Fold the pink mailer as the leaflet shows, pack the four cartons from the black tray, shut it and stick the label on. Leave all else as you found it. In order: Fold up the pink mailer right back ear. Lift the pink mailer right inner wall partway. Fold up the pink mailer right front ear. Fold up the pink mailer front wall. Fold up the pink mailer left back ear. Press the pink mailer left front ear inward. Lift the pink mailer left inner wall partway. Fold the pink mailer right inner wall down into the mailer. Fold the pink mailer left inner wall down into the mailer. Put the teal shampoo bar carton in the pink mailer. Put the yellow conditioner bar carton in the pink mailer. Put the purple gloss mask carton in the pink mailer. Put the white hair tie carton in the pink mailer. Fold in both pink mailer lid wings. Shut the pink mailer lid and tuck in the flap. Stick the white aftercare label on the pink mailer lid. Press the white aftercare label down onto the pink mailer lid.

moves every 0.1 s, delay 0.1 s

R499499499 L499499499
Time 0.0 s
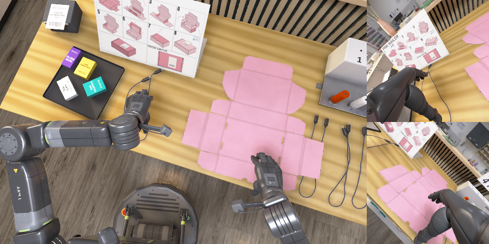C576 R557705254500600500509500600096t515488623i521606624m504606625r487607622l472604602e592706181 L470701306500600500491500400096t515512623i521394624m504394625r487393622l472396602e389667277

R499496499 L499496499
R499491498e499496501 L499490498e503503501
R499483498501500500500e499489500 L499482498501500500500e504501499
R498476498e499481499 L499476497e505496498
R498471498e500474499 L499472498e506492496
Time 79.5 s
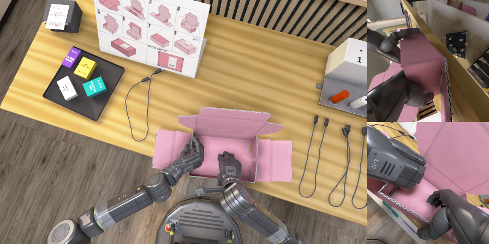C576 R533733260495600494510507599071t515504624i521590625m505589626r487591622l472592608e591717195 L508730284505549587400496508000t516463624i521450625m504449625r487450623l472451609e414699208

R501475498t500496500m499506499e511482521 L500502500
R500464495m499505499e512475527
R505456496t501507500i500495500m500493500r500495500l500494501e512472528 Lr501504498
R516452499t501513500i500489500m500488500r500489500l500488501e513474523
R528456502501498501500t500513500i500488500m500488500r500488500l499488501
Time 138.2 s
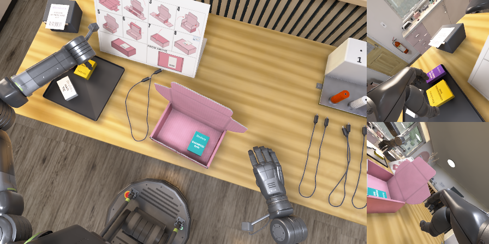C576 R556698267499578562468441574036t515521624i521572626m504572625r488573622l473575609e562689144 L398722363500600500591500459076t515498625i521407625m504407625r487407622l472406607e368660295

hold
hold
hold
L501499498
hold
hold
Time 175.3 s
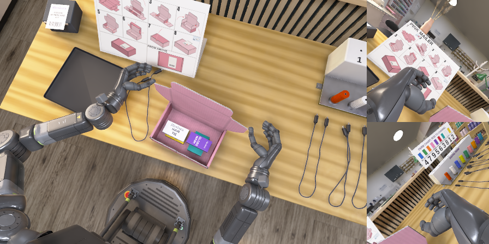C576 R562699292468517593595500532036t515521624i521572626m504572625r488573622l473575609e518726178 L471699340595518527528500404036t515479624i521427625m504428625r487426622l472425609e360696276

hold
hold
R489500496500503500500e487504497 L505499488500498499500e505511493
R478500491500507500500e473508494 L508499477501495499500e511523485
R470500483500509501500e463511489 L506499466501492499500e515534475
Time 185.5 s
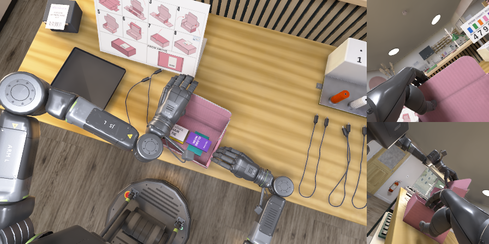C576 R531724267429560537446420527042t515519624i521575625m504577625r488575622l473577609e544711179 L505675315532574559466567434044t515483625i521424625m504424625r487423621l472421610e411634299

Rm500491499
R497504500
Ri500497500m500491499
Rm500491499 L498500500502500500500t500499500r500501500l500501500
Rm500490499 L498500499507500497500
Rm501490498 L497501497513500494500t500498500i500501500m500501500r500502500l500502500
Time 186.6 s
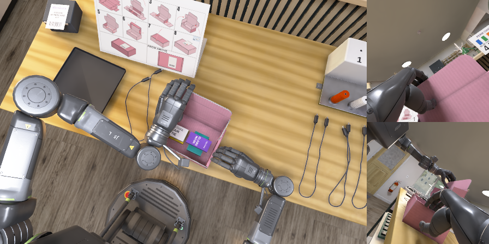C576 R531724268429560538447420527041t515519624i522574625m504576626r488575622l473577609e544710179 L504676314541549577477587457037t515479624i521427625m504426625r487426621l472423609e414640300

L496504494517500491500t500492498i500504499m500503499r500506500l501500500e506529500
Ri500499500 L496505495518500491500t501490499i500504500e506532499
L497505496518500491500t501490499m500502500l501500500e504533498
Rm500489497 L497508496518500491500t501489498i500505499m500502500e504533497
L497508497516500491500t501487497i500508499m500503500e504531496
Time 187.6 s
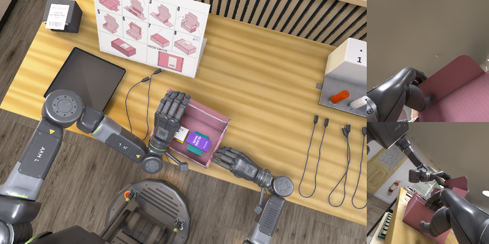C576 R531724268429560538446420527040t515519624i521573626m504575625r488575622l473577609e544711179 L502677309547507588497600494021t515469623i521432625m504433624r487433621l472421609e417661298

Ri500501500 L505480481495499503500t500501500i501496500r500497501l500499500e497508499
Rm501487498 L510473480494500504500t500502500i500495500m500498500r500497500l500498500e500508498
L514471482492500504500t500501500i500498500m500499500r500499500l500499500e504510497
L520471486491500504500t500506501i500496501m500496501r500495500l500497500e511512495
Ri499501500m500487497 L524473490491500504500t500508501m500495501r500495500e517505495
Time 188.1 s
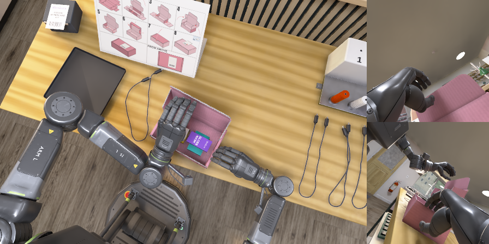C576 R531724268429560538447420527041t515519624i521574626m504575626r488575622l473577609e544711179 L506667300546519587491598483026t515471623i521428625m504431624r487430622l472419609e417666297

L527475495491501505500t500508501i500499500l500499500
Rm500486496 L529479501492501505500l500502500
L530486511492500504500t500503500m500499500l500503500
L526493517493500503500t500502500l500504500
Ri500500499 L516497513i500499500l500504500
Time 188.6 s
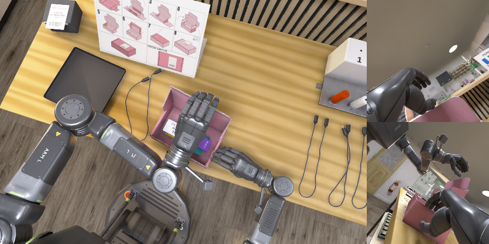C576 R531724268429560538446420527041t515519624i520575626m504575626r488575622l473577609e544711179 L520658300544535583483594469038t515480624i521426625m504426625r487425622l472420609e426665295

L505499506
Ri501500500
L498500500500500500500
Rm501486496
L497505495501501499500
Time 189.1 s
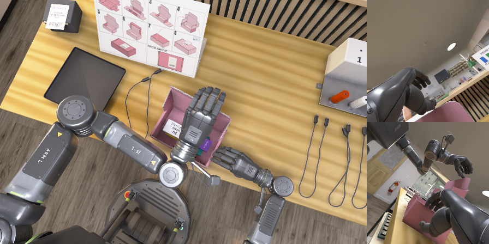C576 R531724268429560538446420527041t515519624i521575625m504575625r488575622l473577609e544711179 L523658302543538582482593467040t515480624i521425625m504426625r487425622l472423609e428664294

L495512488504503498500e497506500
L491520481507503496500e497510499
L487523477509502495500t500503500i500499500m500498500r500498500l501499500e498519496
Rm500486496 L488526480505500497500t501509501e498530492
Ri499500500 L493528487499500501500t501514502i500500501m500499500r500499500e496534491
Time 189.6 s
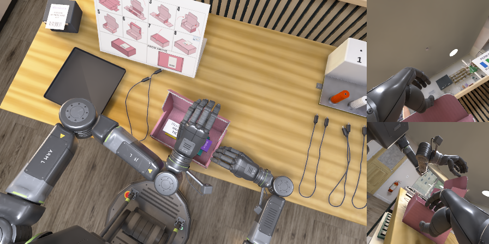C576 R531724268429560538447420527040t515519624i521574625m504575625r488575622l473577609e544711179 L519664295548527583487596476029t514469622i521425625m504425625r487424622l472423609e428668293

L498526497491500506500t501522503i500498500m500498500r500498500l500498500e496526492
L501517504485500508500t500511501e497513496
Ri500499500 L502509508479499511500t500501500e500501499
L503505509476499513500e503496500
L504503509474500514500t500497500e505494501
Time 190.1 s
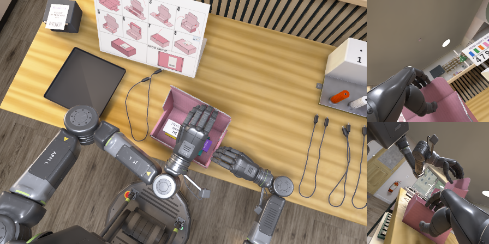C576 R531724268429560538446420527040t515519624i521574625m504574625r488575622l473577609e544711179 L519674294542550576475587457048t515486624i521423625m504423625r487422621l473421609e426678291

L505503509474501514500e506493501
Rm501486497 L504504510475500514500e508492500
L504505510475500514500e510491499
L503506509474500514500
L503507508474500514500
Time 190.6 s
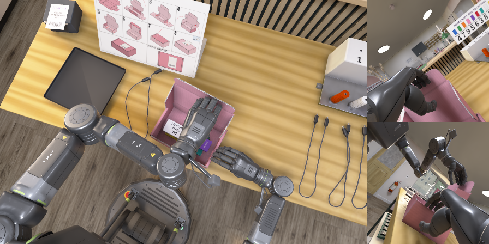C576 R531724268429560538447420527040t515519624i521574625m504575625r488575622l473577609e544711179 L521678297526585547458553427046t515484624i521423625m504423625r487422621l473420609e429674291

Ri501500500 L503507508474500514500
L503508507475500513500e514486497
L498508498484500508500e506486501
L491508486497500501500e494495504
L485513476509500495500e487509504
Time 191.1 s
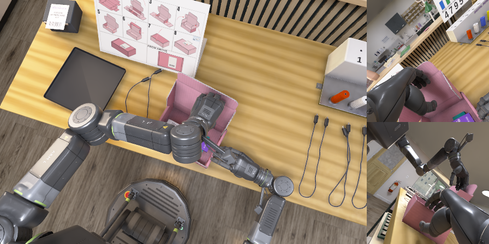C576 R531724268429560538447420527041t515519624i522575625m504575625r488575622l473577609e544711179 L522682298508599514451516414046t515484624i521423625m504423625r487422621l473420609e435669290

L482516471514500492500
L482521469516500491500
Ri499499500 L483522470515500491500
L485526473514500492500
Rm500485496 L487529477513500493500
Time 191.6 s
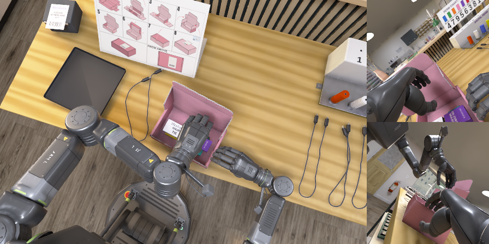C576 R531724268429560538447420527041t515519624i521574625m504575625r488575622l473577609e544711179 L514691285521591536455541421046t515484624i521423625m504423625r487422621l473420609e429677290

L489533481512500494500
L490534484511500495500
L492526489508500496500
hold
L498502499
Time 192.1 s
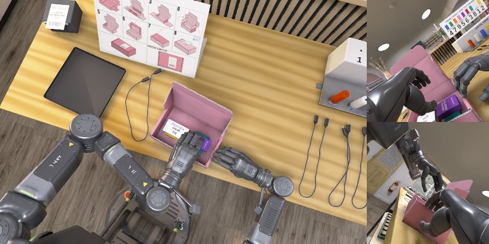C576 R531724268429560538447420527040t515519624i521574625m504575625r488575622l473577609e544711179 L510705277529581551460559430046t515484624i521423625m504423625r487422621l473420609e426687287

hold
hold
Ri501499500
hold
L501500502
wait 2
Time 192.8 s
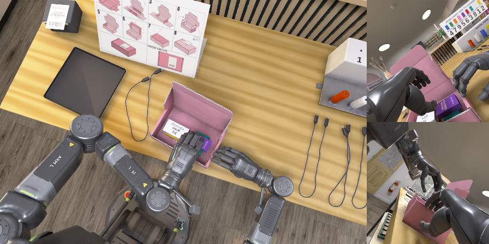C576 R531724268429560538446420527040t515519624i521574625m504575625r488575622l473577609e544711179 L510705277529581551460558430046t515484624i521423625m504423625r487422621l473420609e425688286

hold
L500478502503500498500t500497500i500503500m500503500r500503500l500503500
Ri499500500 L502457505505500497500t500491499i500504500m500502500
L504442509507500496500t500498500i500501500r500502500l500501500e509473510
L506443513507500496500t500493499i500504500m500502500r500501500l500501500e508470510
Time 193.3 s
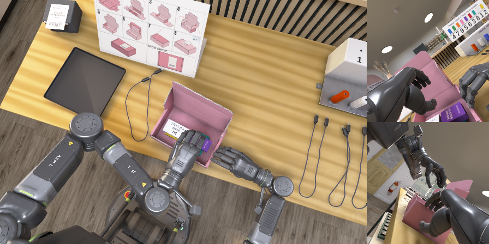C576 R531724268429560538446420527040t515519624i521574625m504575625r488575622l473577609e544711179 L511695279531578554461562432039t515479624i521426625m504425625r487425622l472423609e427685287

L508445517507500496500t499502500i500500501m500501500e506470510
L510448521507500496500e504472509
L513450526508500496500t500504501i500499500e502472509
L515453529508500496500e500474508
L518457534510500495500e498477507
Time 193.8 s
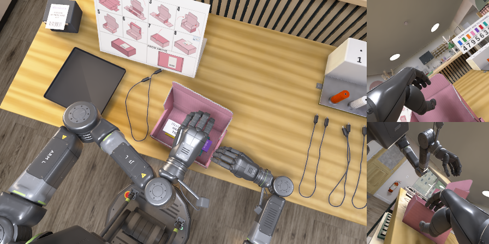C576 R531724268429560538447420527040t515519624i521574625m504575625r488575622l473577609e544711179 L516672287535570562465571439039t515480624i521426626m504426625r487425622l472424609e430671292

Ri501500500 L519465538511501493500e496482506
L521481542514501492500e493492505
L521495542516501491500e495501502
L515502529512500493500e498504500
hold
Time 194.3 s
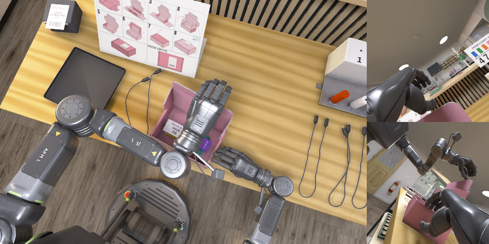C576 R531724268429560538447420527040t515519624i521574625m504574625r488575622l473577609e544711179 L526657306542552574473585455040t515481625i521426625m504426625r487425622l472424609e428664294

hold
hold
Ri499500500
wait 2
Rm501485496 L498500500
Ri500499500
hold
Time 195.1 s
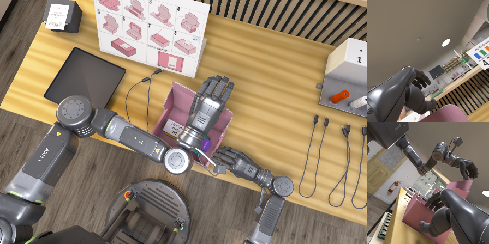C576 R531724268429560538447420527040t515519624i521574625m504575625r488575622l473577609e544711179 L528658309544547577476588459040t515481625i521426625m504426625r487425622l472424609e428665294

hold
L499503500
L498506499
L495508495502500499500
L492506489503500498500
Ri501500500 L490508484505500497500
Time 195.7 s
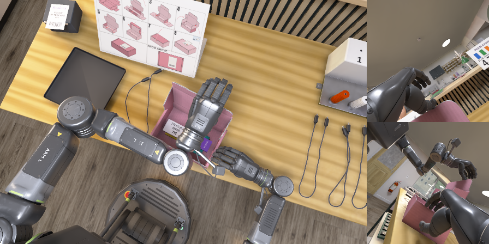C576 R531724268429560538447420527040t515519624i521574625m504575625r488575622l473577609e544711179 L528660308544546577477589460039t515480625i521426625m504426625r487425622l472424609e428666294

L489511481506500497500t499503500
L488515481508500496500t499505500e498511498
L488519481508500496500t499509501
L489522484507500497500t499513501
L491523487505500498500t499516502
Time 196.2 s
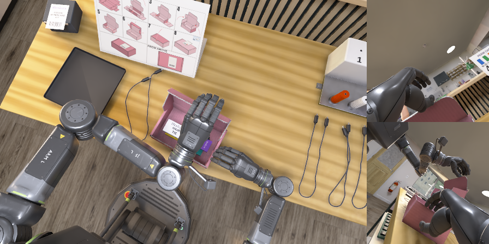C576 R531724268429560538447420527040t515519624i522574625m504574625r488575622l473577609e544711179 L522664298547533582483594471029t515470623i521426625m504426625r487425622l472424609e427671293

Ri499500500 L495518494503500499500t499519502
Lt499517501
L499504501t500513500
L499502501
hold
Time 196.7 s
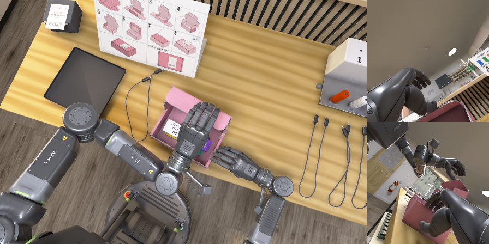C576 R531724268429560538447420527040t515519624i521574625m504574625r488575622l473577609e544711179 L521669295548530583485595474044t515485624i521426625m504426625r487425622l472424609e426675292

Lt500504500
L499502502t500505500i500497500m500497500r500497500l500497500
L499507501496500502500
L499512501490500505500i500497500l500497500e500501499
Rm500486497 L500512503484499509500t500504500
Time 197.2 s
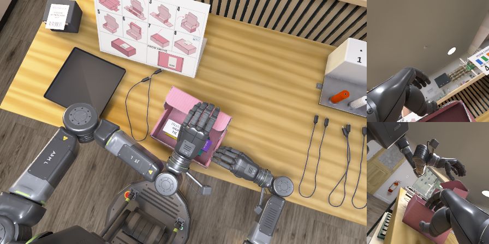C576 R531724268429560538447420527040t515519624i521574625m504574625r488575622l473577609e544711179 L520670295547533581483594471048t515487624i521424625m504423625r487423622l472421609e426675292

Ri501500500 L502509506480499512500t500503500
L503507508477500514500t500502500
L504506509475501514500e503493501
L504506510475500514500t499503500e506490501
L504506510475500514500t499504501e508490500
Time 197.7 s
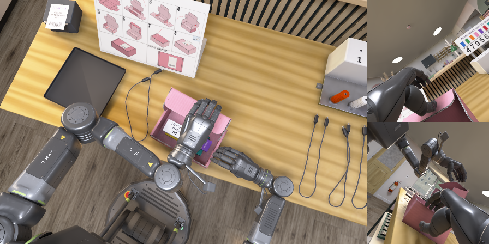C576 R531724268429560538446420527040t515519624i522574625m504574626r488575622l473577609e544711179 L521675297537568564466573441046t515484624i521423625m504423625r487422622l472420609e427674292

Rm501486496 L504508509475500514500e509492499
Ri499500500 L504508509475500514500
L503509509475500514500
L503509508475500514500
L502510507476500513500t499502500
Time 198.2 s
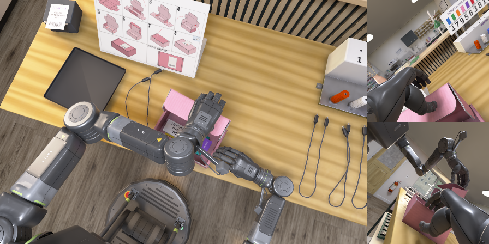C576 R531724268429560538447420527040t515519624i521575625m504574625r488575622l473577609e544711179 L523679300517594530453534419048t515486625i521423625m504423625r487422622l472420609e432669291

L501510503479500511500t499501500e511488498
L494511492492500504500t500499500e497491504
L486511479507500496500t500498500e487502506
L481515470516500491500t500497500e481516505
L481520469518500490500e484522501
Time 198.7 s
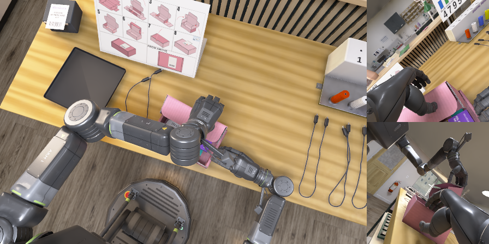C576 R531724268429560538447420527040t515519624i521575625m504574625r488575622l473577609e544711179 L520683295509598516451518415049t515487625i521423625m504423625r487422622l472420609e434666291

Ri501500500 L482525470518500491500t500497499e488522499
L483526471517500491500
L485529475515500492500
Ri500499500 L487532480512500493500
L489535484511500494500e493528490
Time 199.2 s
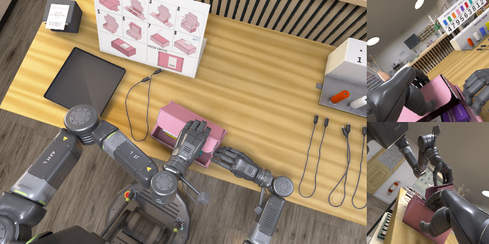C576 R531724268429560538447420527040t515519624i522575625m504574625r488575622l473577609e544711179 L514693283523589539455545423045t515482624i521423625m504423625r487422622l472420609e428676291

L490535486510500494500t500501501e494526490
L493525490507500496500t500502501
hold
hold
L500501502
